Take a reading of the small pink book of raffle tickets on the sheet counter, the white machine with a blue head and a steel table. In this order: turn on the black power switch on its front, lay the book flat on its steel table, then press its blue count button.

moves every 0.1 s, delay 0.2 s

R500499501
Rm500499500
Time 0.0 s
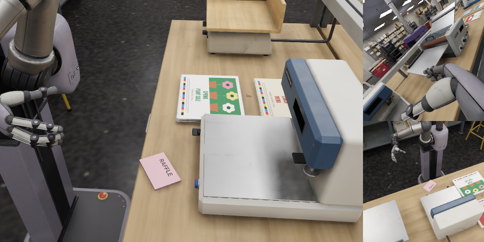C538 R446583363593514535532519407081t513490603i518589604m503590605r489590602e430544428

Ri498500500m500484499r500491501
Ri496500500m500463488r500464495
Ri496500500m501453468r502446473
Ri497500500m502464463r502456456
Rm502483472r502479460
hold
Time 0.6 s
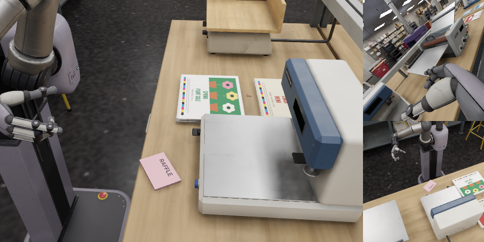C538 R446583362593514535532519407065t513490603i514589604m504546585r490544588e430544428

Rm500498494
Rt500501500m500500496r500500497
R506503501499500501500t500509501i500492501
R514508501497500501500t500513501i500489501
R527516500494499502500t500515501i500487501
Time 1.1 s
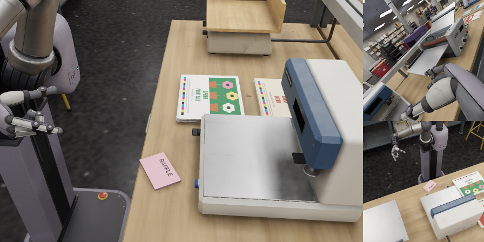C538 R446583362593514535532519407059t513490603i513588604m505536563r491533556e430544428

R538524500492499502500t500513500i500487500
R547531501490499502500i500492500
R552537503488500501500t500510500i500490500m500500499r500501499
R554541507487500500500t500504500i500497500m499500500r500501500e530519501
R554543512487500499500t500508499i500491499m500500499e531522502
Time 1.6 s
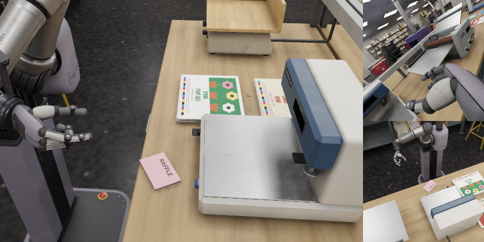C538 R459592362592520534533511406032t513509604i513570605m505537562r491533555e435547429

R553544516488501498500t501520496i501479496m500500498r500500498e531523505
R552544521488503497500t500504500i500494500m501500500r500499500e530524509
R550543526488504497500t500494501i500506501m500500501e528525515
R548542532488505497500e528526522
R546540538489507499500r500500501
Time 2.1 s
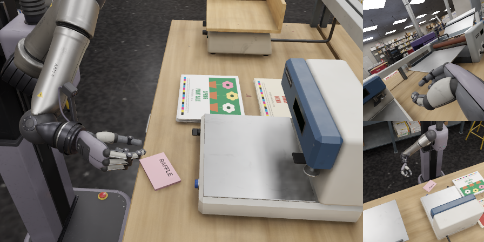C538 R481610367593523529532493405010t513523603i513555604m505537561r491534554e448556430

R543538543490509500500e516518534
R539535549490510502500e504506531
R534532554490512505500e495496527
R528527560491512509500e487489525
R523524564491513512500e484486525
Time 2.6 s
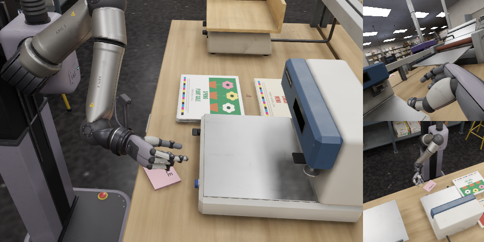C538 R500626383595526515521477405025t513513605i513565605m505537562r491533556e456564441

R517522568492512515500e482485522
R511520569492512518500e482485517
R505520569493510521500e484486509
R500520568494509522500e489490500
R495521567495508523500e497495491
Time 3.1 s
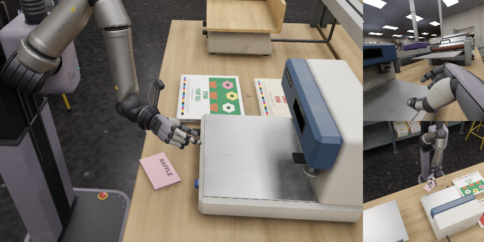C538 R508637409590544493509468406025t513513605i513565605m505537562r491533556e450559451

R491521565495508524500e507503485
R488521561495507523500e512509490
R486522556495506521500e513514502
R487520547496504517500e513516507
R489516537497503513500e514516503
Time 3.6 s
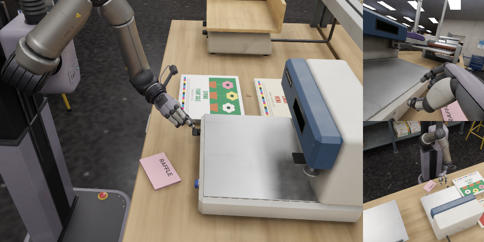C538 R505647435570569479509463407025t513513605i513565605m505537562r491533556e449558449

R492511524498502508500e512513498
hold
hold
hold
hold
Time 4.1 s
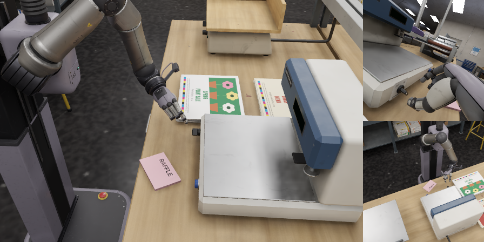C538 R501652447558577474511461409025t513513605i513565605m505537562r491533556e454564450

hold
R501500500t500502500
R505503498t500506500i500495500
R510507496
R513512495t500505500
R514515494t500505500i500495500
R513516495t500504500
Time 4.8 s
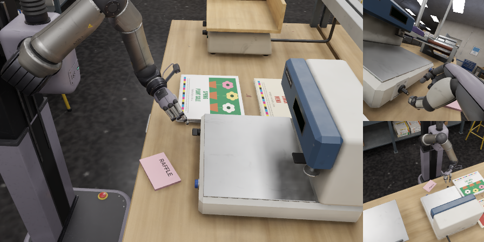C538 R502653447558577474511461409019t513517605i513562605m505537562r491533556e455565450

R511514495t499504500i499495500
R508511497t500505500i500495500
R506508498i500495500
R504505499t500505500i500495500
R503504499t500505500i500495500
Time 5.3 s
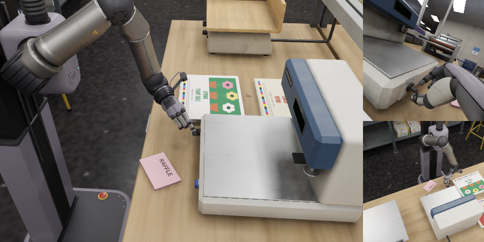C538 R508659444558577474511461409010t513523605i513556605m505537562r491533556e459570450

R501501499502500500500t500505500i501495500
R500500499505500500500t500505500i501494500
R499499499509500500500t500502500i500498500
R500499499512500499500t500507497i501493497r500500499
R500500498517500499500t501514494i502487494m500500497r500500498
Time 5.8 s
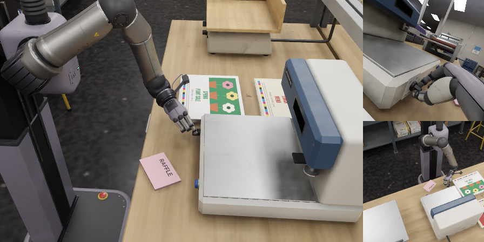C538 R509661444558577475511462408002t513529605i513550606m505537562r491533556e460571449

R500500498521500499500t502518493i503482492r500500497
R499499498524500499500t501516494
R499498498525500498500m500500497r500500498
R499498498526500498500t501514495r500500498
R499499498526499498500m500500497r500500498
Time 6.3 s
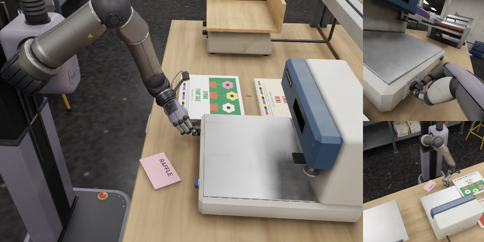C538 R509662443559581495510486402000t513531604i513549605m505537560r491533553e458567439

R499499498526499498500
R499499498525499498500m500500498r500500498
R499500498525500499500
R499500498525500499500m500500498r500501498
R499500498525500499500
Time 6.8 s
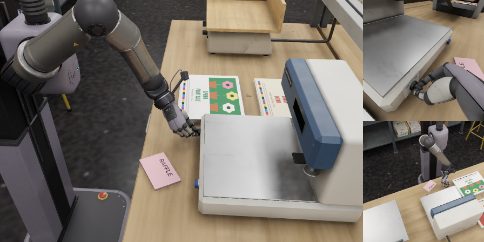C538 R509661443561575525511523403000t514532604i513550606m505537556r491533550e454565421

R499500498525500498500
R499501498525500498500t500513495i503481492m500501498r500501499
R499501498526500498500
R500500498526500498500t500514494i501482492r500501499
R505497498525500497500
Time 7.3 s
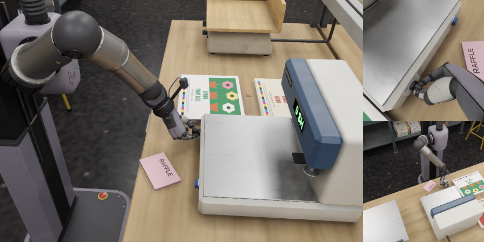C538 R509662443562561550511556418000t514532604i515550606m505537554r491535548e447569402

R504498499525499497500
R500501499524499497500
R499501499517500498500
hold
R500499500t503513495i502486494r500501499
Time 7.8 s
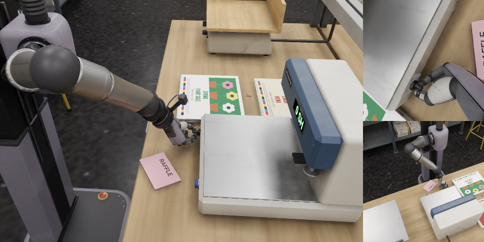C538 R509662443563541567512579440000t511533603i513548605m505538553r491536547e439579386

Rt503512496i502488495
Rt502506498i501493498
hold
Rr500500501
Rt502505499i501494498
Rt501502500i501498500r500499500
R499499500t500499500i500501500r500500499
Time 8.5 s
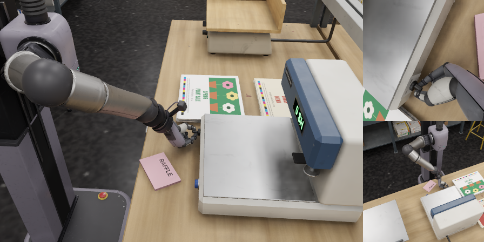C538 R509662442563532570513585449000t511531604i513549605m505538553r491537547e437582383

Rt500498500i500502500
R498498499t500497499i499503499
R494495495499501501500t500496500i499504500
R488490490497503503500t501488500i499512500m500498503r500499504
R484487486494507505500t502480501i500519500m500497505r500499505
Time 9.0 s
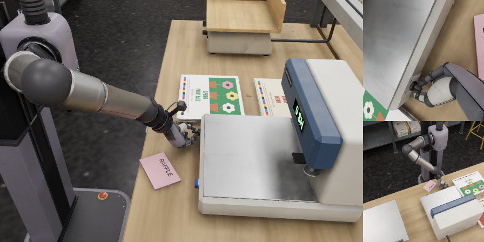C538 R509662442563532570513585449003t511529604i513551605m505538553r491536546e437582383

R482486484492511507500t502474501i500525500m500500505r500500505
R483487485489513509500t501475501i500524500m500500505r500499504
R486489486488515511500t501481499i501517499m500501505r500499504
R488490489487516512500t500487498i500511498
R489491490486517512500r500499502
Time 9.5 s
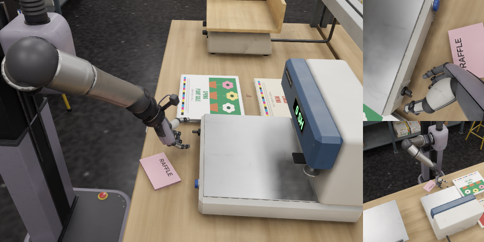C538 R503657435568544559499581441048t512499605i512582606m505536559r491535552e432573385

R490492491486517512500m500500501
R490493491486517512500
R490493491487517512500
R490494491487517512500
R490495491487516512500
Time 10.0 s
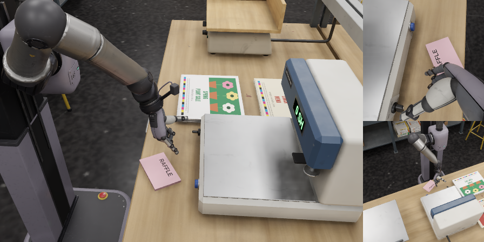C538 R498654430570564531471565430061t512490603i512589604m505536562r491534555e435560399

R490496491487516512500
R490498491487516512500
R489498490487516512500
R489500489486516512500
R489500489486517512500
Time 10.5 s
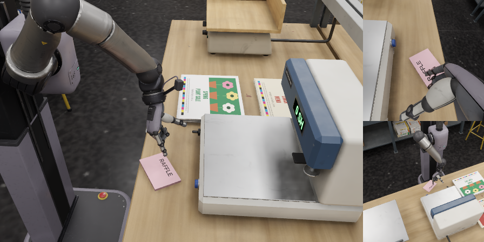C538 R494653424561579502445545430061t512490603i512589604m505536562r491534555e439556409

R489502488486517511500
R489503488487517511500
R488504487487516511500
R488505487487516512500
R489505488488515511500
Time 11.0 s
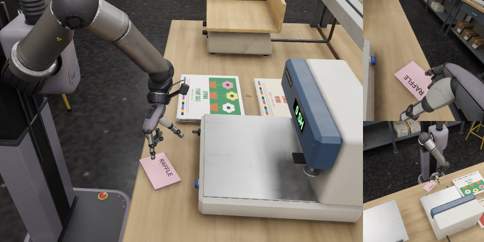C538 R489654418545585473423521439061t512490603i512589604m505536562r491534555e446558417

R490505489489514510500
R492504491491511508500
R494503494493508506500
R496501497
R498500499
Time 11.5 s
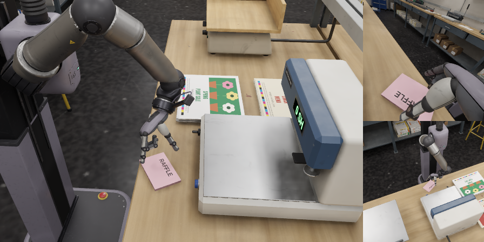C538 R484656412525585453411501454061t512490603i512589604m505536562r491534555e453564422

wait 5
R499499501
hold
hold
R500508499
R500518498500501500500
R500523497
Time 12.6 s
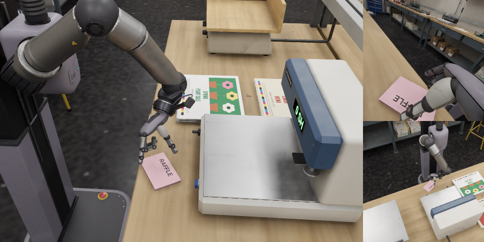C538 R484657412522584451410498456061t512490603i512589604m505536562r491534555e455565423

R501523497
R500520499
R499516500
R499510501
hold
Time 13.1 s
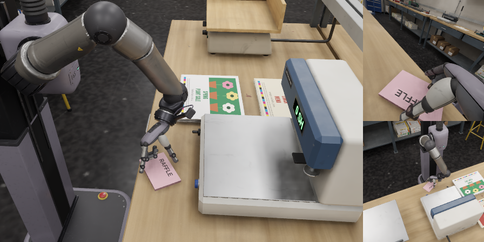C538 R484665410522584450410498457061t512490603i512589604m505536562r491534555e459570423

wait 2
Rt500504501i500495501
hold
Rt499506501i500496501
Ri500497501
Rt499510502i500492502m500500499
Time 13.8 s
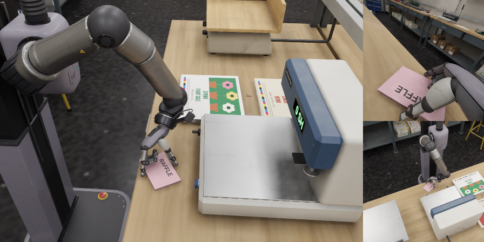C538 R484667411522584451410498457057t513491604i513584605m505536562r491534555e460572423

Rt499514503i500488502m500500497r500500497
Rt499515502i500488501
Rt499513502m500500497
Rm500500497r500500498
Ri500490501r500500498
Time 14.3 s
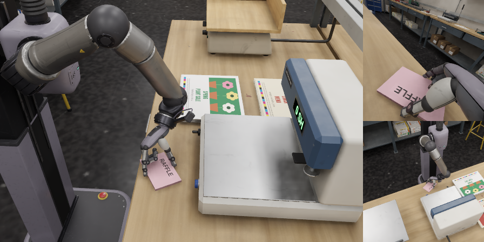C538 R484667411522584451410499457049t514496605i513579606m505536559r491534553e460572423

Rm500500497r500500498
Rr500500498
hold
Rt498512501m500500498r500501498
R500500500
R500492500
R500483500i501490501m500501499r500501499
R499470500500498500500
R500460500500496500500
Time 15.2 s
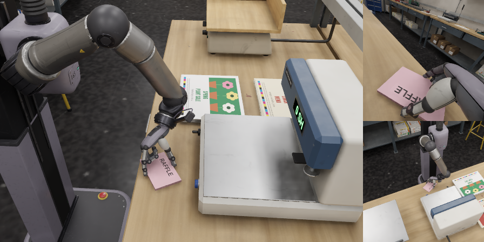C538 R484667411522584451410498457049t513496605i512579606m505537554r491535548e459571423

R508454499499493500500
R518454497499490500500t502511502i500489501m500500499r500501499
R529464495499489500500
R536475494500489500500
R535486494500491500500
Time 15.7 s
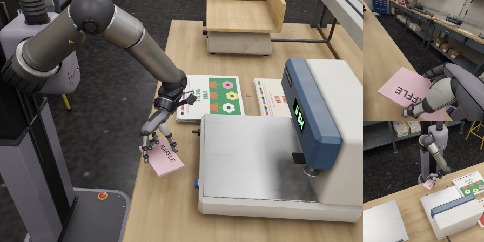C538 R486652410525584452413498451049t512496605i513579606m505538553r491536547e452562422

R529492495500493500500
R517495497
R508497499
R502498501
hold
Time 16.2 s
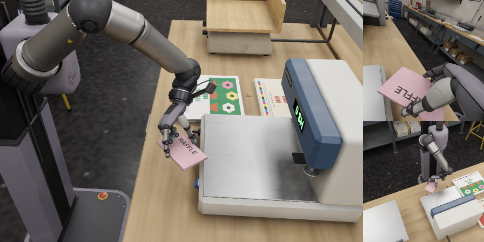C538 R499645407531584456419498441049t514496605i513579606m505537552r491537547e452563422

hold
hold
R506499499499496500500
R514499497500493500500
R524500495500488500500
R532500493500485500500
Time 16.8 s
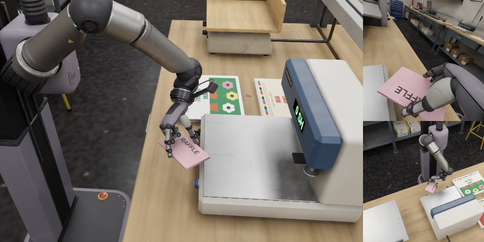C538 R500645407531584456420498440049t514496605i513579606m505537552r491537547e452563422

R539500491500481500500
R544499490500479499500
R547499489500477499500
R548499489499477499500
R550499488499476499500
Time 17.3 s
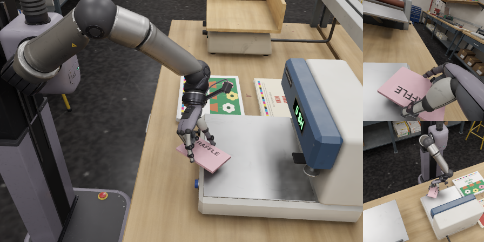C538 R514645404540584464435498424049t514496605i513579606m505537552r491537547e455566421

R551500489500477499500
R552501489500479500500
R553502490500482500500
R552504492500486499500
R548505494500490499500
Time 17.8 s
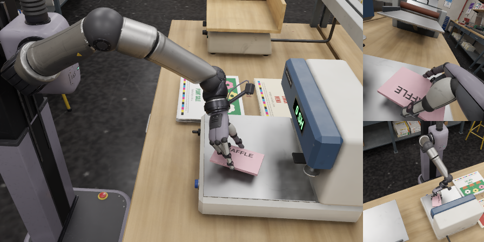C538 R533646400549584477460498408049t514496605i513579606m505537552r491537547e459573419

R539506497500494499500
R529507498500496499500
R517509499
R509510500
R503508501
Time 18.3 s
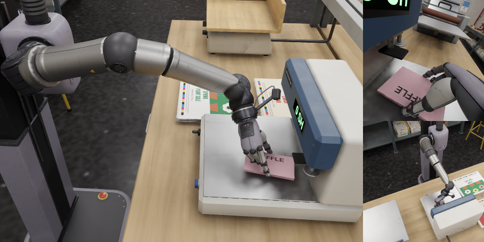C538 R554649397552584486476498403049t514496605i513579606m505537552r491537547e466587421

hold
hold
hold
R500500501t499508501i500491501
Rt500503500i500497500
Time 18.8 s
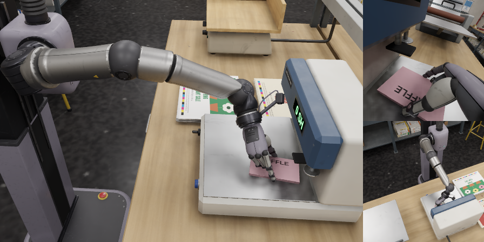C538 R557651397553584487477499403049t515496605i513579606m505537552r491537547e467591422

R500499501t500499500i500501500
R499497501t500498500i500502500
R496490501t500497500i500503500
R490483501499499500500t500497499i500504499
R478480502499496499500t499497499i500506499m500499504r500499504e484461490
R465482503500493498500t498497499m500500505r500497505
R450488504500489498500i500504499m500500505r500498506
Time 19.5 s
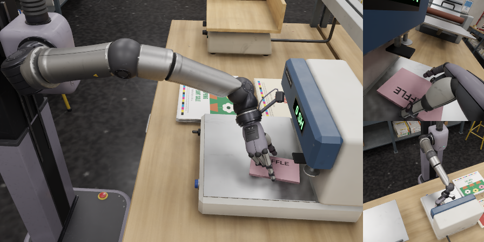C538 R556649397553584486477498403055t515493604i513583606m505537552r491537547e467589422

R439494505500486498500m500500505r500499505
R433498506500484498500m500500505
R430499507501484497500r500500502
R430499507501484497500r500500501
R430500507501484498500m500500501
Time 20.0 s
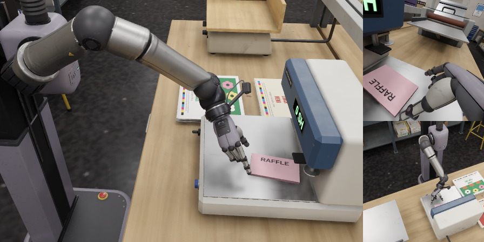C538 R537644398557582494493498400060t513490603i513589604m505537560r491534554e453567414

R430500507501483498500
R432502508500483498500
R438509508500484497500
R449519507500486498500
R470530506501490498500
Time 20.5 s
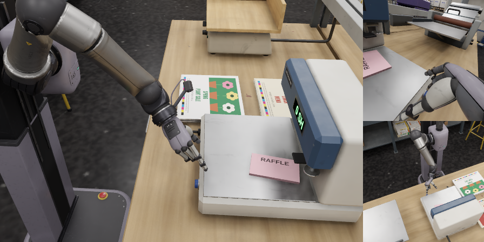C538 R511644400560579507514498401060t513490603i513589604m505537562r491534555e432555403

R490537504
R505535502
R512527501
R514516500
R514508500
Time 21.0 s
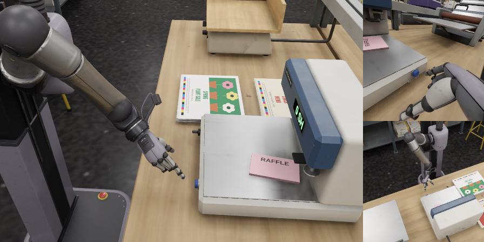C538 R497655403561577517529498404060t513490603i513589604m505537562r491534555e429562392

R515503500
R515501500
R511500500
R506499501
hold
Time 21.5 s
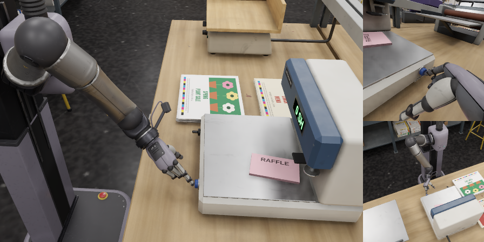C538 R503660402561578517529498404060t513490603i512589604m505537562r491534555e435567393

Ri503501500
hold
hold
R493499501499499501500i504501500
R485497502499499502500
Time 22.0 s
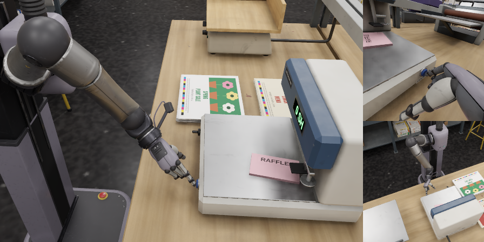C538 R504660402561578517528499404060t513490603i511588604m505537562r491534555e436567393

R478488502498499504500i504502500e482486500
R475478503498500505500
R478468503498500507500i499502499
R482464503498500507500i498500500
R488466502498500506500
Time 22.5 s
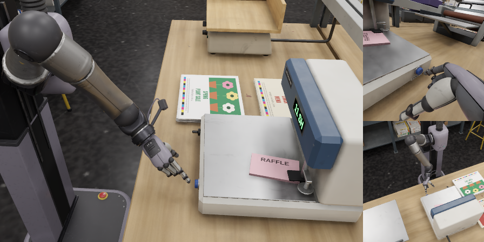C538 R498657402558580516529498404060t513490603i515589604m505537562r491534555e432563393

R491473502499500505500i499500500
R495483501
hold
hold
hold
